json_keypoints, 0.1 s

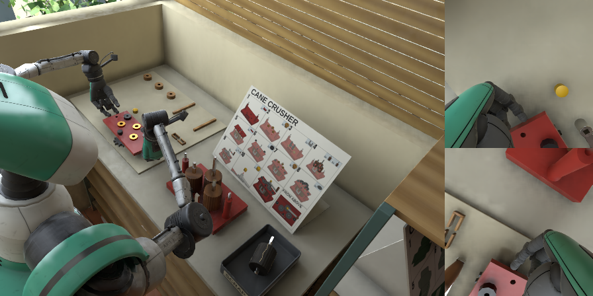R 503 198 58, 20 80 -57, -12 -56 -82, 48, tips 7 -15 121, 21 58 125, 6 37 68, -12 59 121, -19 33 63. L 535 456 53, 0 -82 -57, -2 -57 82, 48, tips 7 16 121, 21 -58 125, 5 -37 69, -13 -59 122, -19 -33 62. Base. Camera 9 -489 846, 59 44 -68, 66 -74 9
{"right": {"points": [478.1, 102.7, 126.3, 506.5, 217.1, 85.7, 498.7, 179.5, 30.3], "thumb": [7.3, -14.9, 121.2], "index": [20.9, 58.2, 125.2], "middle": [5.5, 36.9, 68.3], "ring": [-12.4, 58.9, 121.5], "little": [-18.5, 33.1, 62.9]}, "left": {"points": [534.9, 554.5, 122.1, 534.7, 436.6, 81.4, 536.2, 475.6, 25.5], "thumb": [7.4, 15.6, 120.9], "index": [21.1, -58.1, 125.2], "middle": [5.4, -37.3, 68.8], "ring": [-12.7, -59.0, 121.8], "little": [-18.6, -33.5, 62.2]}, "base": [0.0, 0.0, 0.000]}

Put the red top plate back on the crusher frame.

{"right": {"points": [480.1, 107.0, 107.1, 508.4, 221.3, 66.4, 500.6, 183.9, 11.3], "thumb": [6.7, -15.4, 120.8], "index": [20.9, 58.0, 125.5], "middle": [5.5, 36.9, 68.2], "ring": [-12.4, 59.3, 121.5], "little": [-18.7, 33.4, 61.9]}, "left": {"points": [533.5, 550.2, 105.1, 533.6, 432.3, 64.3, 535.0, 471.3, 8.4], "thumb": [7.0, 15.5, 120.8], "index": [20.9, -58.1, 125.6], "middle": [5.4, -37.2, 68.9], "ring": [-12.6, -58.7, 121.1], "little": [-18.4, -33.1, 62.7]}}
